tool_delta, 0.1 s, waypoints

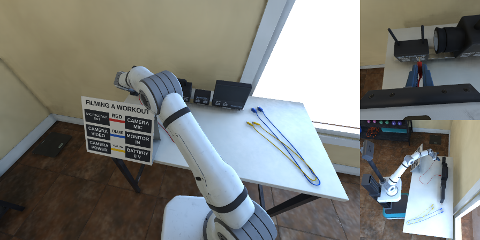R -231 570 739, 13 75 65, 98 0 -20, 10. Base. Camera 1520, 0 75 66, 100 0 0

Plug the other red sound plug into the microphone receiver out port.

R481501526501500499490 B499500500
